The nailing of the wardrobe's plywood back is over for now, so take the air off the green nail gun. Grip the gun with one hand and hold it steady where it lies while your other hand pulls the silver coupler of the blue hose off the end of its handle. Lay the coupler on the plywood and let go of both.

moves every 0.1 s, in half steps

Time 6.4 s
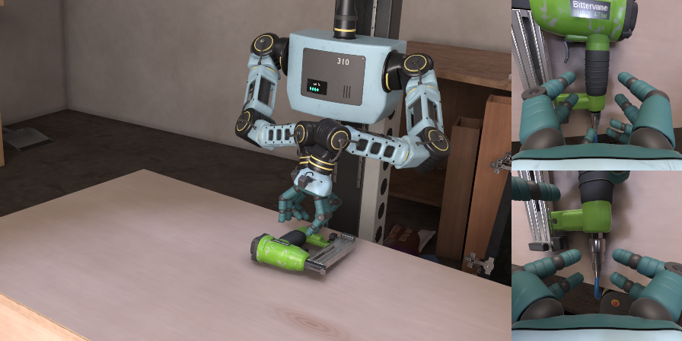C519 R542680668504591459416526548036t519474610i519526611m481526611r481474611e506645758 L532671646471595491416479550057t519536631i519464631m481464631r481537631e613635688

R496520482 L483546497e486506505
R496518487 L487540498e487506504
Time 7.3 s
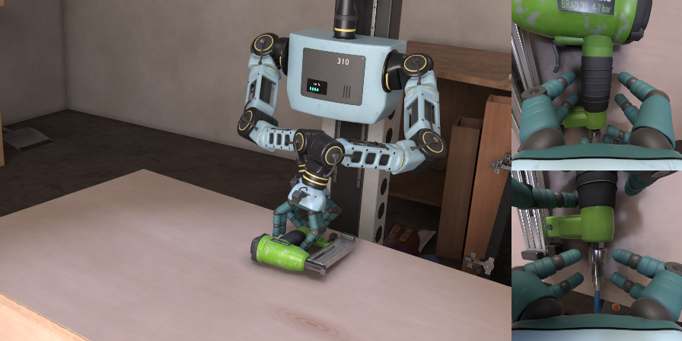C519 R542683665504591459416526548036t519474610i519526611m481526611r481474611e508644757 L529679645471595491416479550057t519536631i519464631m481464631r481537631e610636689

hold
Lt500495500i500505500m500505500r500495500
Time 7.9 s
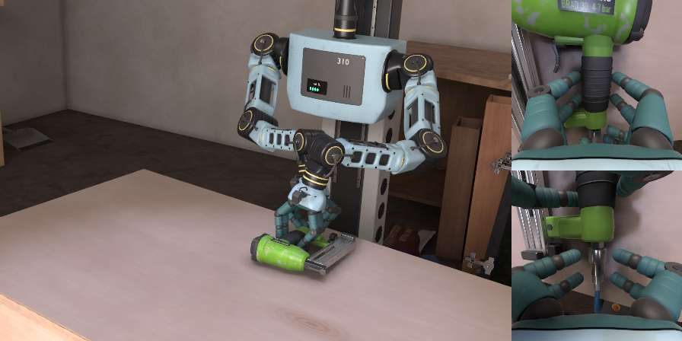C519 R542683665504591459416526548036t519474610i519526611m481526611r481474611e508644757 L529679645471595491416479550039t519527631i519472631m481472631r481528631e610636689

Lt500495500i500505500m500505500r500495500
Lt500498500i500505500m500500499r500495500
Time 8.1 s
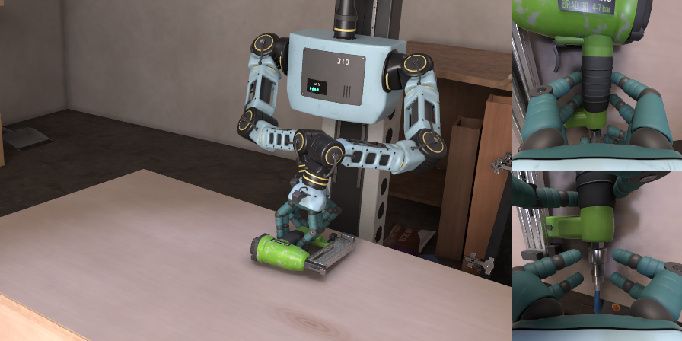C519 R542683665504591459416526548036t519474610i519526611m481526611r481474611e508644757 L529679645471595491416479550034t519525631i519474631m481472631r481525631e610636689

Li500501500m500502500r500499500
Lt500488496i500518494m500519494r500483494
Lt500477491i500534485m500535485r500467485
L500498503501500499500t500470486i500543476m500544476r500458476
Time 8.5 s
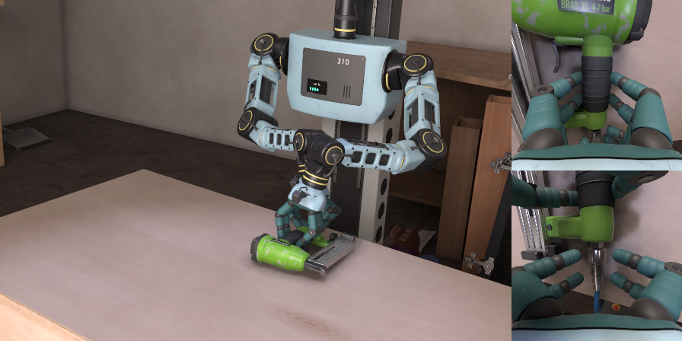C519 R542683665504591459416526548036t519474610i519526611m481526611r481474611e508644757 L529679645471595491416479550031t519523631i519476631m481474631r481523631e610636689

L500494503504500496500t500472487
L500490503509500495500i500542476
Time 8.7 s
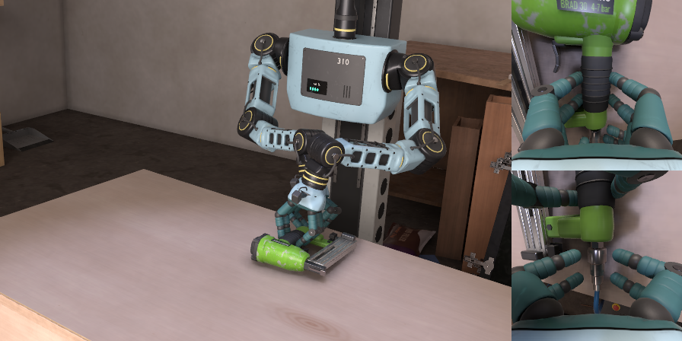C519 R542683665504591459416526548036t519474610i519526611m481526611r481474611e508644757 L529678645471595491416479550030t519522630i519476631m481474631r481523631e610636689

L500488503509500495500
L500488503507500496500r500460477
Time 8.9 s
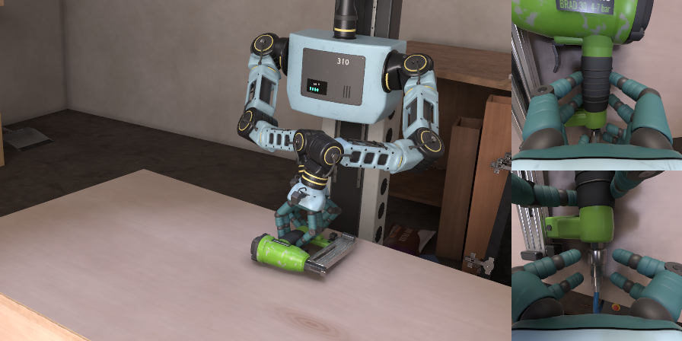C519 R542683665504591459416526548036t519474610i519526611m481526611r481474611e508644757 L529678645473596494416479550030t519522630i519476631m481474631r481522631e609635689

hold
hold
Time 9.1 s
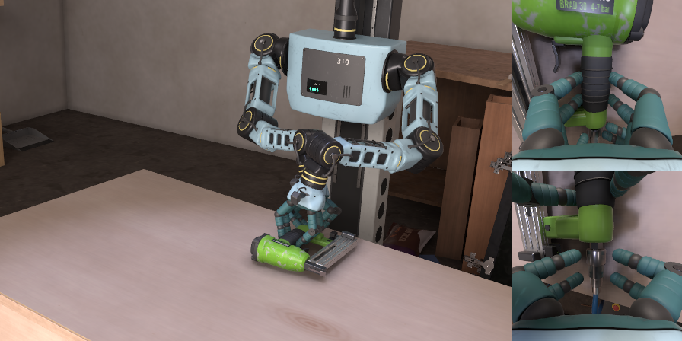C519 R542683665504591459416526548036t519474610i519526611m481526611r481474611e508644757 L529678645473596496416479549030t519522630i519476631m481474631r481522631e608635688

hold
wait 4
R501500501
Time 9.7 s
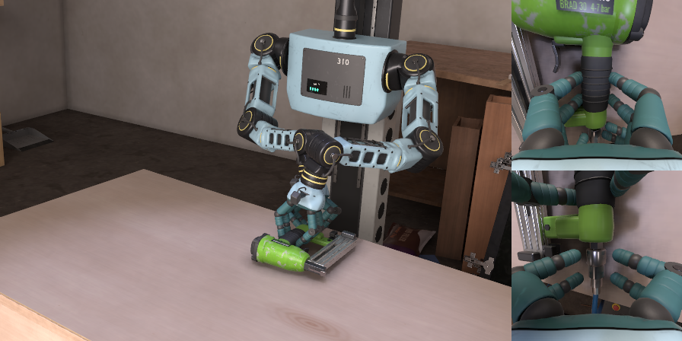C519 R542683665504591459416526548036t519474610i519526611m481526611r481474611e508644757 L529678645473596496416479549030t519522630i519476631m481474631r481522631e608635688

hold
R503500503
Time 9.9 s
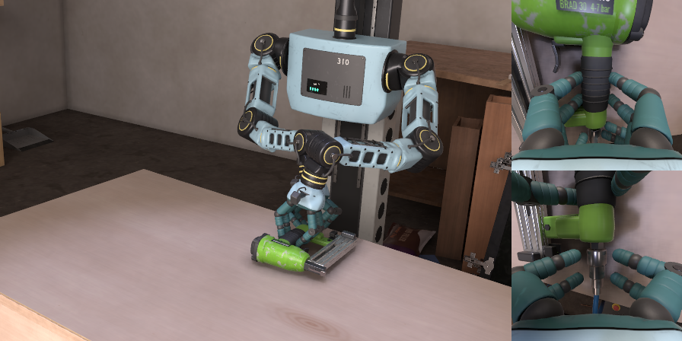C519 R542684665504591459416526548036t519474610i519526611m481526611r481474611e508644757 L529678645473596496416479549030t519522630i519476631m481474631r481522631e608635688

hold
hold
hold
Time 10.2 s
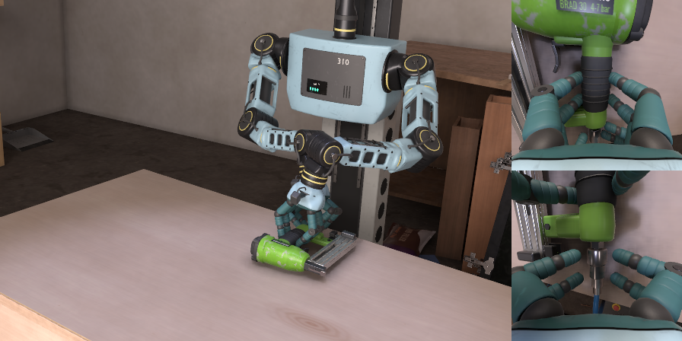C519 R542684665504591459416526548036t519474610i519526611m481526611r481474611e508644757 L529678645473596496416479549030t519522630i519476631m481474631r481522631e608635688

Rt500504499i500497498m500497498r500503498
hold
Rt500504500i500496499m500496499r500504499
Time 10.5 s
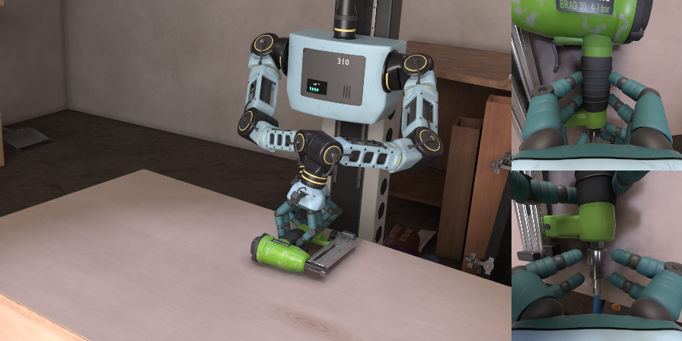C519 R542684665504591459416526548031t519477609i519524609m481524609r481476609e508644757 L529678645473596496416479549030t519522630i519476631m481474631r481522631e608635688

Rt500505500i500495500m500495500r500505500
Rt500505500i500495500m500495500r500505500
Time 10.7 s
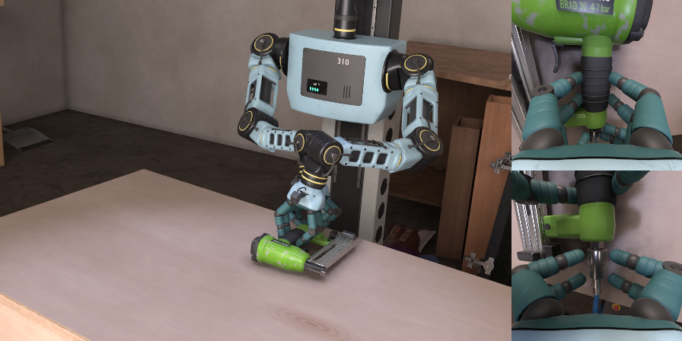C519 R542684665504591459416526548026t519480609i519522609m481522609r481478609e508644757 L529678645473596496416479549030t519522630i519476631m481474631r481522631e608635688

Rt500505500i500495500m500495500r500505500
Rt500505500i500495500m500495500r500505500
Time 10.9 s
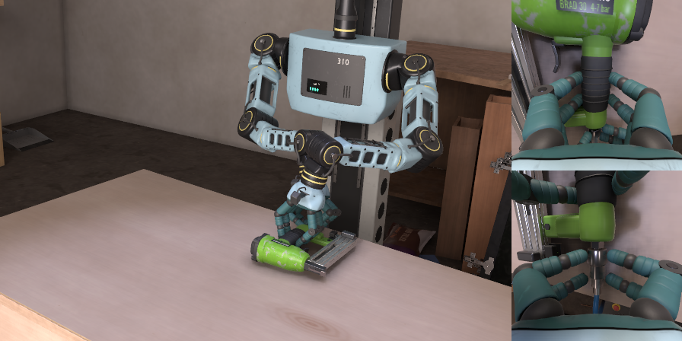C519 R542684665504591459416526548020t519483609i519519609m481519609r481481609e508644757 L529678645473596496416479549030t519522630i519476631m481474631r481522631e608635688

Rt500505500i500495500m500495500r500505500
Rt500499500i500500499m500495500r500505500 Lt500474489i500542475m500544476
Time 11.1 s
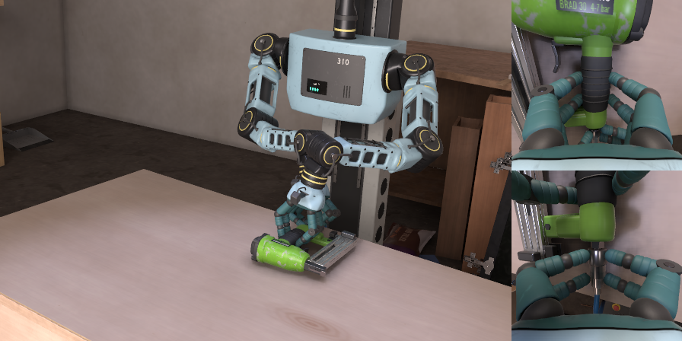C519 R542684665504591459416526548016t519485610i519517610m481516609r481484609e508644757 L529678645473596496416479549030t519522630i519476631m481474631r481522631e608635688

Ri500501500m500500499r500505500
Rt500501499i500499499m500499499r500500499
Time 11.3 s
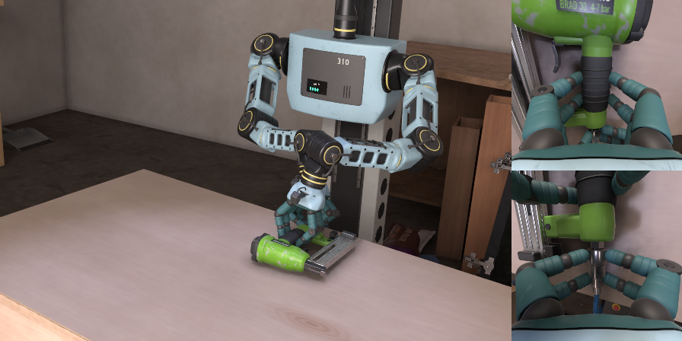C519 R542684665504591459416526548018t519484610i519518609m481516610r481486609e508644757 L529678645473596496416479549030t519522630i519476631m481474631r481522631e608635688

Rt500509495i500488493m500489493r500510493
Rt500515489i500480484m500480484r500518484
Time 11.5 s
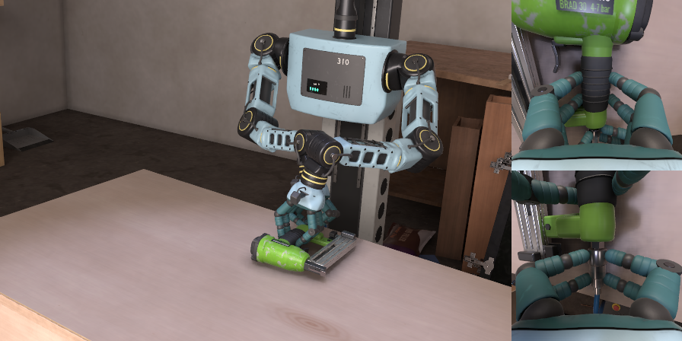C519 R542684665504591459416526548017t519485609i519517609m481516609r481486609e508644757 L529678645473596496416479549030t519522630i519476631m481474631r481522631e608635688

Rt500517486i500476478m500476477r500522478
Ri500477478
Rm500478478
hold
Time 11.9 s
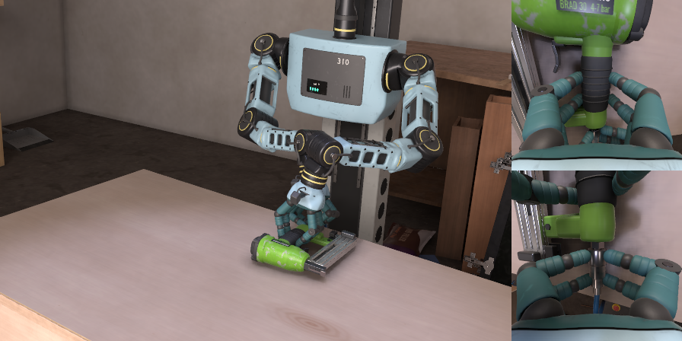C519 R542684665504591459416526548014t519486608i519516608m481513609r481488608e508644757 L529678645473596496416479549030t519522630i519476631m481474631r481522631e608635688

hold
R504498507 L501492501
R507500513 L500492500
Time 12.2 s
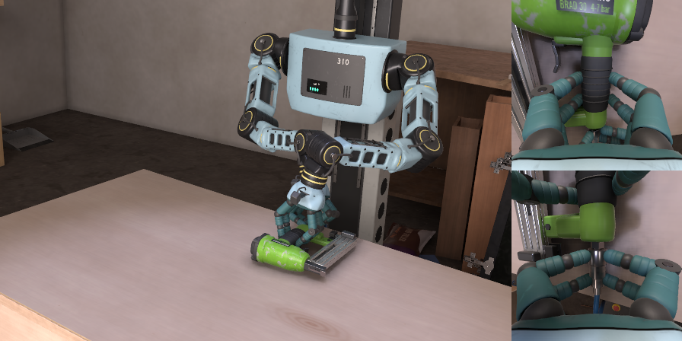C519 R542684665504591459416526548014t519486609i519516608m481513609r481488608e508644757 L529678645474596496416479549030t519522630i519476631m481474631r481523631e608635688

R511500520 L499492499
R515500527e494508508
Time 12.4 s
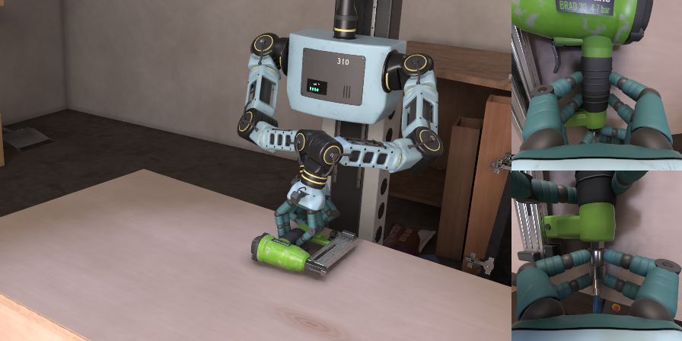C519 R543684666504591459416526548014t519486609i519516608m481513609r481488608e508645758 L529678645474596496416479549030t518522630i519476631m481474631r481523631e608635688

R520500533501500499500 L497492494t500473487i500542476m500543476
R524500537
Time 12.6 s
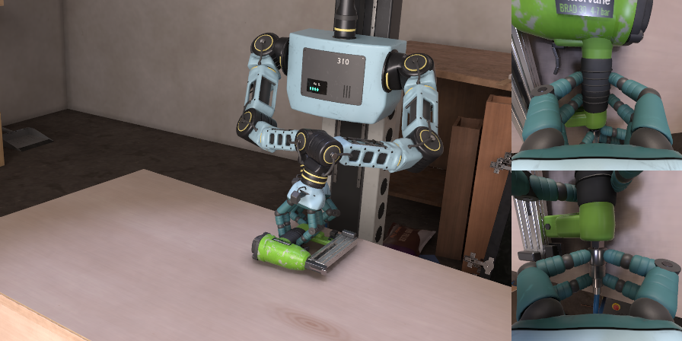C519 R543684668504591459416526549013t519486609i519516609m481514609r481488608e507645758 L529677646474596496416479549025t518520629i519478630m481475631r481522631e608635688

R526500539
R523494530 Lt500483493i500531482m500537480r500466480
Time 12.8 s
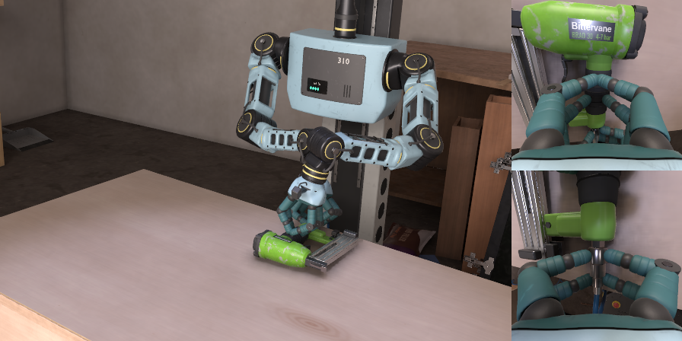C519 R545684670504591459417526549013t519487609i519516609m481514609r481488608e507646759 L530675645473596496416479549000t518506623i519496624m481484628r481516628e608634688

R518496522 Lt500496500i500512494m500525488r500473487
Lt500500501i500507497m500514494r500486494
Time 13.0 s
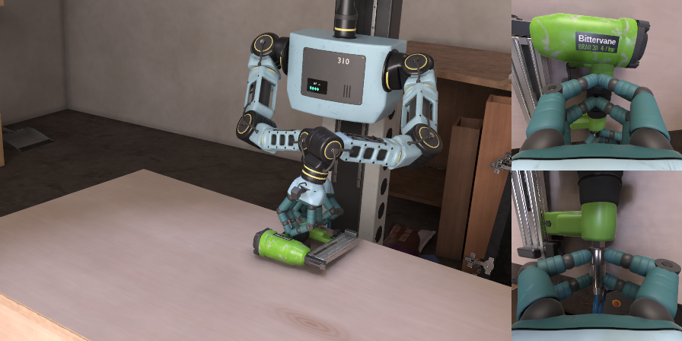C519 R546685672504591459417526549013t519487608i519516609m481514609r481488608e507647760 L529674645474597497416479549000t518507625i519496624m481494623r481504623e607633688

Lt500492498i500513494m500514495r500487496
Lt500510506i500488507m500487508r500514509
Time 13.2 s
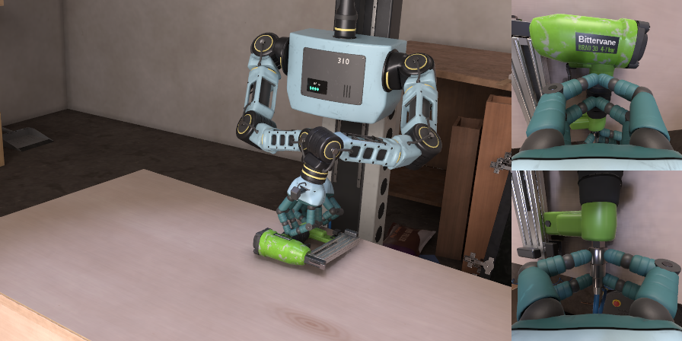C519 R546685672504591459417526549013t519487608i519516609m481514609r481488608e507648761 L529674645474597497416479549000t518507626i519496625m481493624r481504623e607633688

R499500501500500500500 L499500501500500500500t500506506i500493506m500491507r500510508
Lt500504504i500496504m500493506r500509507
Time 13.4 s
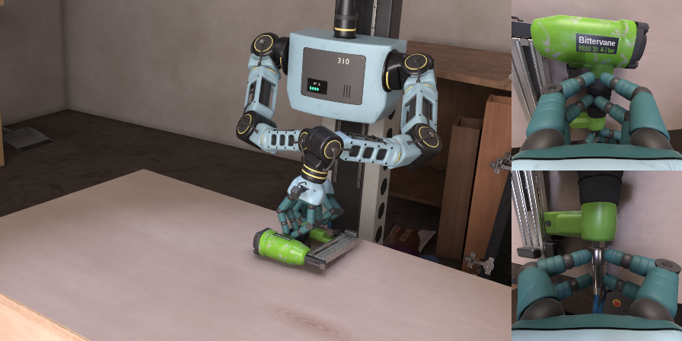C519 R546685672504591459417526549013t519487608i519516609m481514609r481488608e507648761 L529674644474597497416479550005t518511629i519490629m481488628r481504624e606633688

Lt500500503i500501502m500499503r500507507
Lt500497501i500503501m500502501r500506505
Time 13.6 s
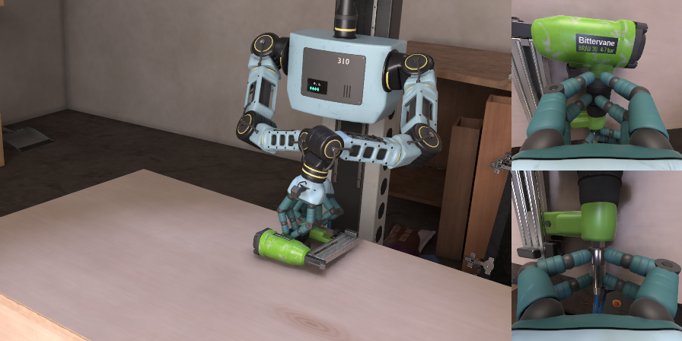C519 R546685672504591459417526549013t519487608i519516609m481514609r481488608e507648761 L529674644474597498416479550005t518511631i519490631m481486631r481504627e606633687

L500506503t500496501i500504501m500504501r500504505
Lt500499500i500499500m500500501r500509504
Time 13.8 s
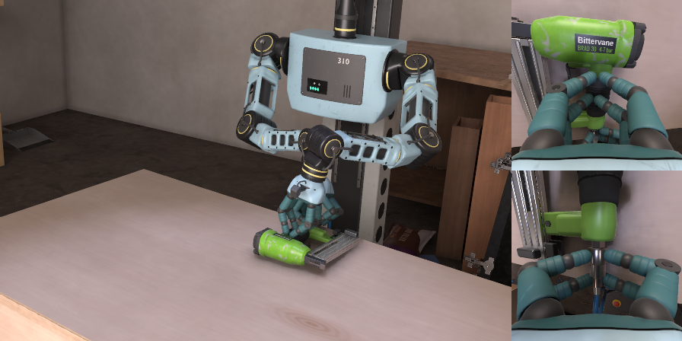C519 R546685672504591459417526549013t519487608i519516609m481514609r481488608e507648761 L529673645474597498416478550002t518510632i519492631m481487631r481503627e606633687

L501506501t501518499i500482500m500487500r500526504
L501504504499500499500t501531498i500474500m500478500r500540503
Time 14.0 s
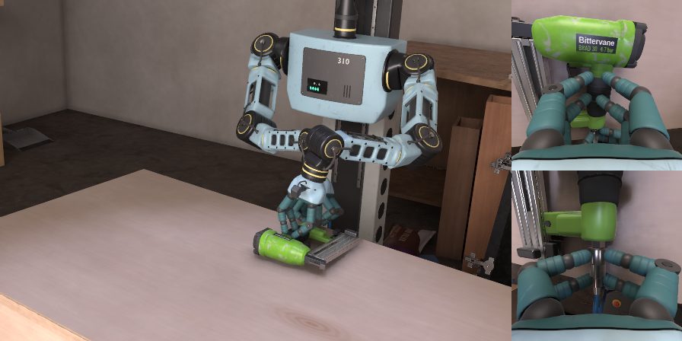C519 R546685672504591459417526549013t519487608i519516609m481514609r481488608e507648761 L529673644474597498416479550010t518514632i519488631m481485632r481506627e607633687

L503500509499500496500t500524499r500543502
L504492513497502494500t500509500r500519500
